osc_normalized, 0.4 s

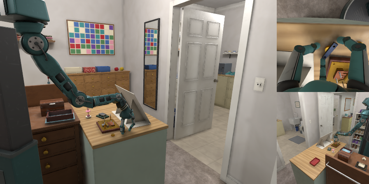R 471 -303 21, 0 0 -100, -33 94 0, 65, tips 0 -18 153, 46 26 153, -45 26 153. Base. Camera -525 -694 545, 93 29 -23, 30 -96 1

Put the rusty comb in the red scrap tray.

[0.001, 0.003, 0.043, 0.000, 0.000, 0.000, 0.10, 0.000, 0.000, 0.000, -0.007, -0.006, -0.006, 0.006, 0.000, -0.006, 0.000, 0.000, 0.000]
